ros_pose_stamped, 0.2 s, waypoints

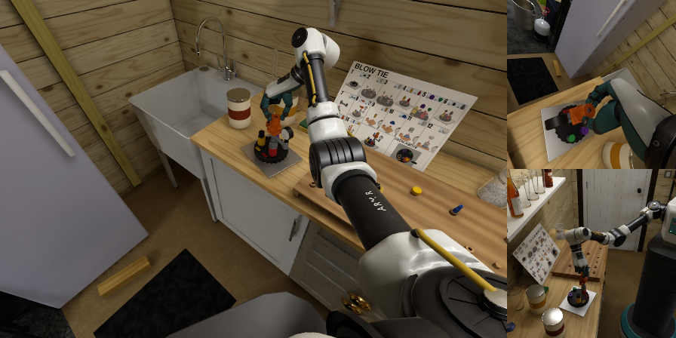R 613 -319 1120, 0 0 -100, 49 87 0, 24, tips 15 26 124, 24 65 125, 6 65 125, -10 40 63, -21 40 56. Base. Head -21 48. Camera 67 -33 1548, 62 -24 -75, -36 -93 0
pose: {position: {x: 0.6128, y: -0.3192, z: 1.1197}, orientation: {x: -0.253, y: -0.967, z: -0.001, w: 0.000}}
gripper: {position: 0.0242}
thumb: {thumb_x: 0.0153, thumb_y: 0.0257, thumb_z: 0.1241}
index: {index_x: 0.0238, index_y: 0.0653, index_z: 0.1254}
middle: {middle_x: 0.0065, middle_y: 0.0647, middle_z: 0.1253}
ring: {ring_x: -0.0099, ring_y: 0.0398, ring_z: 0.0630}
little: {little_x: -0.0211, little_y: 0.0396, little_z: 0.0563}
base: {forward: 0.0000, left: 0.0000, turn_left: 0.000}
head: {pan: -0.367, tilt: 0.839}

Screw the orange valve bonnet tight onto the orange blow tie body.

pose: {position: {x: 0.6126, y: -0.3194, z: 1.1199}, orientation: {x: -0.264, y: -0.965, z: -0.001, w: 0.001}}
gripper: {position: 0.0095}
thumb: {thumb_x: 0.0163, thumb_y: 0.0397, thumb_z: 0.1206}
index: {index_x: 0.0228, index_y: 0.0562, index_z: 0.1234}
middle: {middle_x: 0.0060, middle_y: 0.0577, middle_z: 0.1228}
ring: {ring_x: -0.0099, ring_y: 0.0399, ring_z: 0.0609}
little: {little_x: -0.0210, little_y: 0.0396, little_z: 0.0544}
